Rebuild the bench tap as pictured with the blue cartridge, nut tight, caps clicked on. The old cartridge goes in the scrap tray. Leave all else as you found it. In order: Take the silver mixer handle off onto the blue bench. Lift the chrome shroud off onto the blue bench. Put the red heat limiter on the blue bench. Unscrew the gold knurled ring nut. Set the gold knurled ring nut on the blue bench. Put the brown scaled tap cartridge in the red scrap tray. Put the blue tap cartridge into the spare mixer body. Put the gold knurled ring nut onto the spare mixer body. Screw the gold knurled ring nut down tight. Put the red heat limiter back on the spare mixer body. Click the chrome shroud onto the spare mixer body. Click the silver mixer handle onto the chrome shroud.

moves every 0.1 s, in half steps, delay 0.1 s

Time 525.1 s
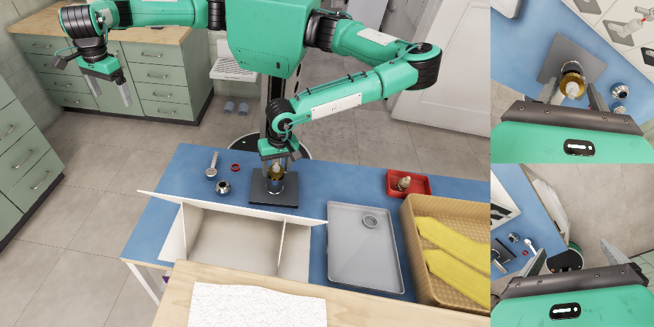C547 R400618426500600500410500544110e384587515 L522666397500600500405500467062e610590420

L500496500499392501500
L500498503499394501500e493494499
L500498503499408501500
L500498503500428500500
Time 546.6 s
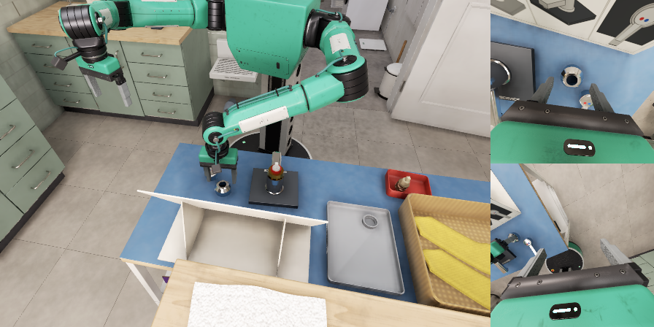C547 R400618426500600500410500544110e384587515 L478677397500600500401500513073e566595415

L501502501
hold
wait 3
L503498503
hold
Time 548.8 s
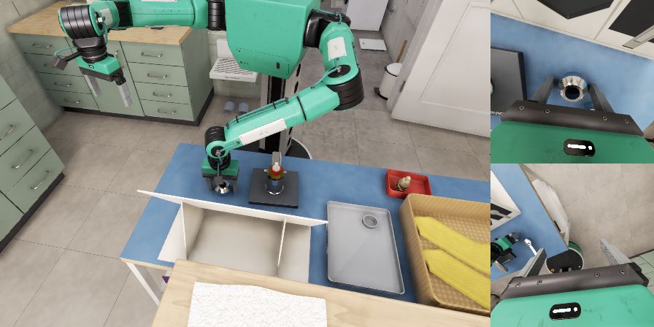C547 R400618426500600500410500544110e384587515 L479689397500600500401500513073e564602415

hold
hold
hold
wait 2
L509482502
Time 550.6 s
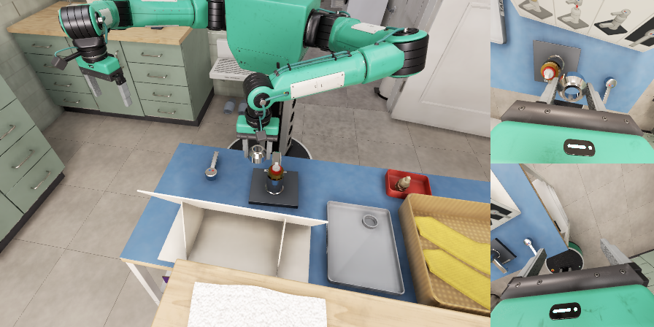C547 R400618426500600500410500544110e384586515 L510647397500600499401500513054e600580419

L550516501
L523520501
L507514501500500500500
L503508503
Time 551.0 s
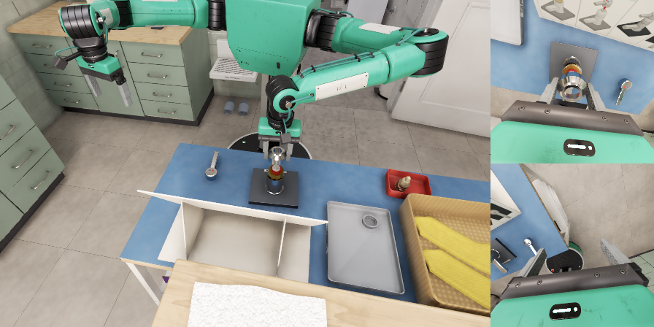C547 R400618426500600500410500544110e384587515 L522650396500600500401500513054e611582422

L503504503
hold
hold
L499498501
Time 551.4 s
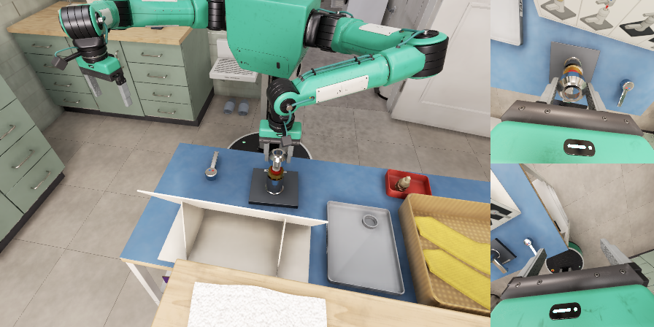C547 R400618426500600500410500544110e384587515 L522651396500600500401500513054e611583422

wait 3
L500498503
hold
hold
L500514503
L500532503
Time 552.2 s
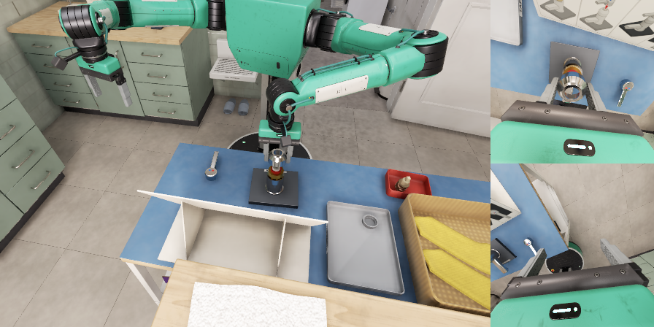C547 R400618426500600500410500544110e384587515 L522651396500600500401500513054e611583422

L500544503
L500548503
L500544503e490516494
L501538501e491512495
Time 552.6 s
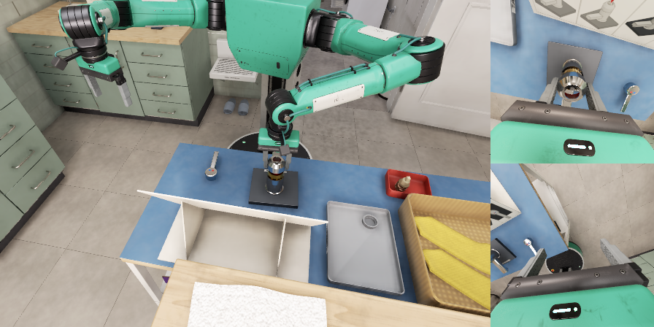C547 R400618426500600500410500544110e384587515 L522660396500600500401500513054e610587421

L500526503
L500518503
L500508503
hold
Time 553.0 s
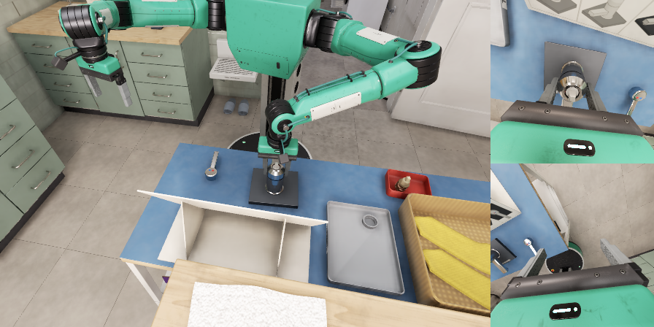C547 R400618426500600500410500544110e384587515 L522667396500600500401500513054e609589420

hold
L500506503
L500508503
L500514503
L500520503
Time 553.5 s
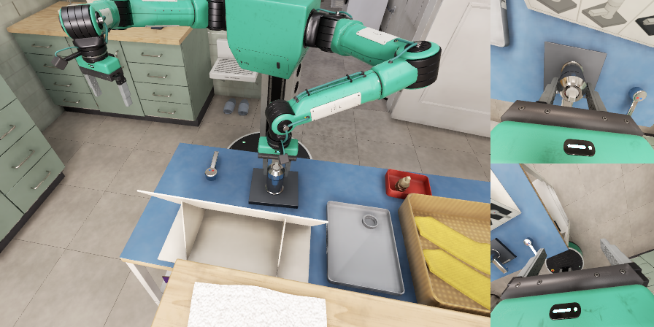C547 R400618426500600500410500544110e384587515 L522667396500600500401500513054e609589420

L500524503
L500526503
hold
hold
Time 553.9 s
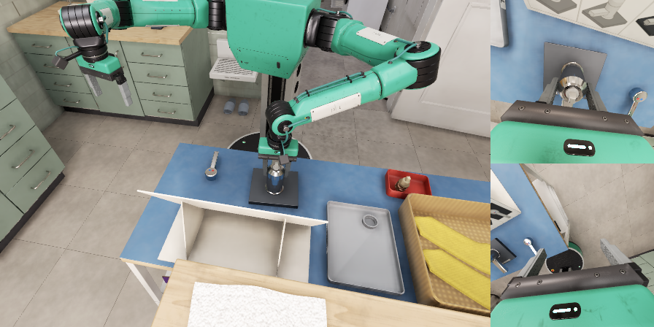C547 R400618426500600500410500544110e385587514 L522668396500600499401500513055e609589420

hold
L500512503
L500504503
L500498503
L499494504
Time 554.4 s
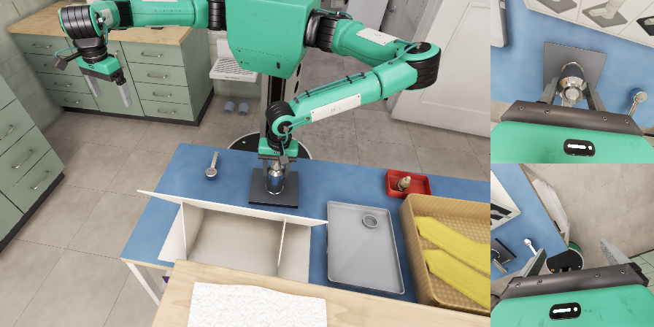C547 R400618426500600500410500544110e385587514 L522668396500600499401500513054e609590420

L499492504
hold
hold
L500496503
L500500503
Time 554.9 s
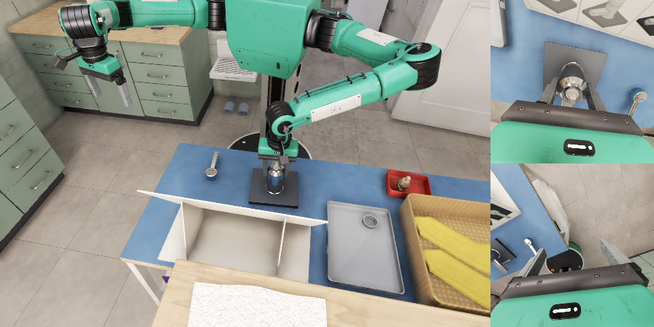C547 R400618426500600500410500544110e384587515 L522668396500600499401500513054e610590420

hold
hold
hold
L500500503501500499516
hold
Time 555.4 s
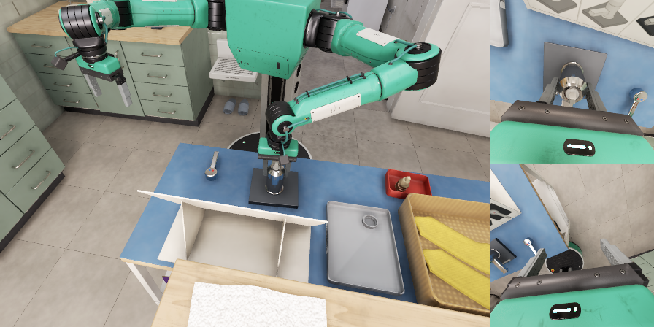C547 R400618426500600500410500544110e384587515 L522668396500600499401500513054e610590420

hold
hold
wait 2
L499480501
L499458501e502478504
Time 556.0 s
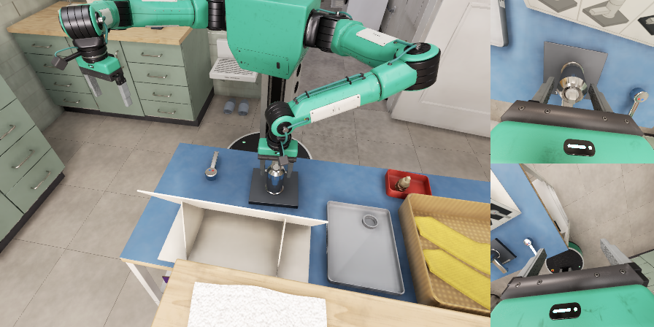C547 R400618426500600500410500544110e384587515 L522668396500600500401500513070e609590420

L501430501e500472506
L499414504e502468507
L485422508e489468504
L467444511500502500500e469474496
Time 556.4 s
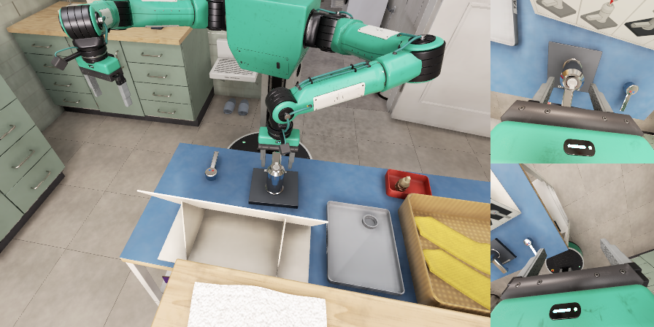C547 R400618426500600500410500544110e384586515 L522655396500600500401500513070e610584421

L439478518e443488486
L415506526500502500500e421498481
L406528531e409508479
L404538533499502501500e407514482
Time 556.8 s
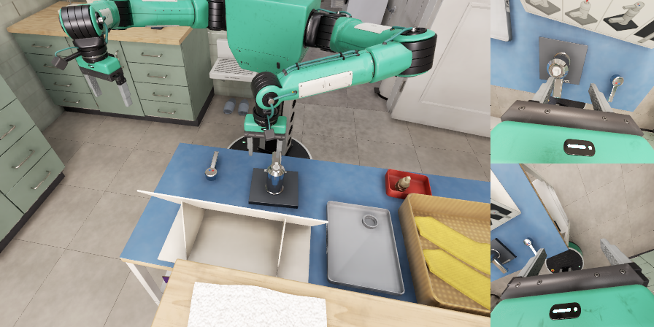C547 R400618426500600500410500544110e384587515 L510649400500600500401500514070e600580419

L407544532e406516486
L408548531500502500500
L411548531500504500500
L411552531
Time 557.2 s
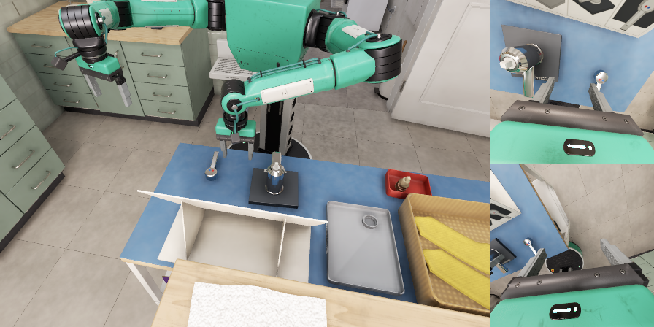C547 R400618426500600500410500544110e384587515 L489658406501600500401501515070e580583416

L418556529e412534502
L428556524499502501500e420532506
L449548519
L468538512
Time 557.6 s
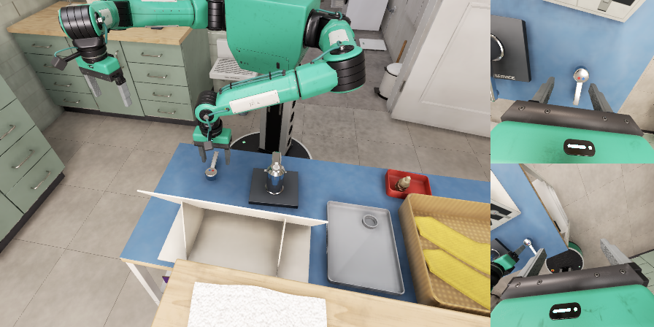C547 R400618426500600500410500544110e384587515 L471671412501600500401501517070e561590417

L488526505
L499514501
L501506501
L500504503
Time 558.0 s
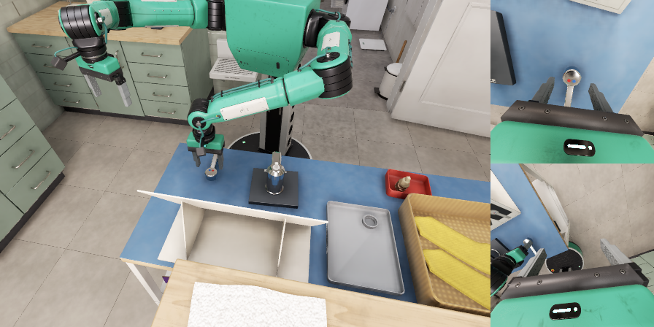C547 R400618426500600500410500544110e384587515 L467677414501600500401501517070e556594417

hold
hold
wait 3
L504498501
L506498500
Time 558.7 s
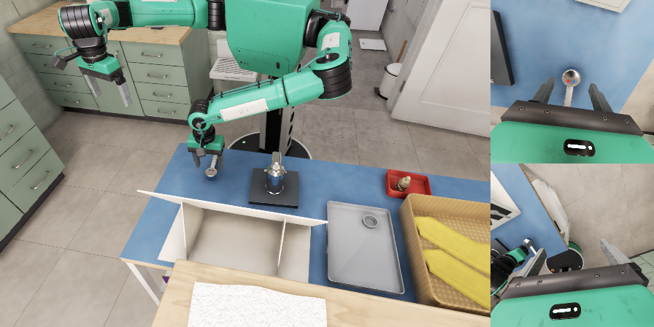C547 R400618426500600500410500544110e384587515 L467678414500600500402500517070e556595417

hold
hold
hold
L503514500500498500496
